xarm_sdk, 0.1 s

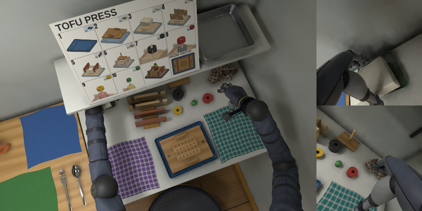R 551 -310 175, 0 0 -100, 100 0 0, 96, tips 15 -12 123, 21 106 124, 4 106 125, -13 107 122, -28 104 102. L 788 230 45, 0 0 -100, -99 -12 0, 96, tips 15 11 123, 21 -105 125, 4 -105 125, -13 -106 121, -28 -104 103. Base. Camera 341 84 1180, 28 -11 -96, -33 -94 1
right.set_servo_cartesian([550.6, -310.4, 175.1, -180.0, 0.0, 90.0])
right.set_gripper_position(850)
right.move_thumb(14.9, -12.0, 123.1)
right.move_index(21.1, 105.6, 124.2)
right.move_middle(3.9, 106.3, 125.3)
right.move_ring(-12.6, 106.7, 121.6)
right.move_little(-28.2, 104.4, 102.2)
left.set_servo_cartesian([788.1, 230.0, 44.5, -180.0, 0.1, -83.2])
left.set_gripper_position(850)
left.move_thumb(14.6, 10.7, 123.5)
left.move_index(20.7, -104.7, 124.6)
left.move_middle(3.7, -105.2, 125.3)
left.move_ring(-12.6, -106.0, 121.5)
left.move_little(-28.2, -103.9, 102.5)
base.move(0.0, 0.0, 0.0)

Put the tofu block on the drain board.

right.set_servo_cartesian([550.6, -310.3, 175.1, -180.0, 0.0, 90.0])
left.set_servo_cartesian([788.3, 230.0, 35.3, -179.9, 0.1, -83.2])
left.move_thumb(14.7, 10.9, 123.5)
left.move_index(20.6, -104.8, 124.5)
left.move_middle(3.8, -105.4, 125.3)
left.move_ring(-12.6, -106.2, 121.4)
left.move_little(-28.2, -104.1, 102.7)
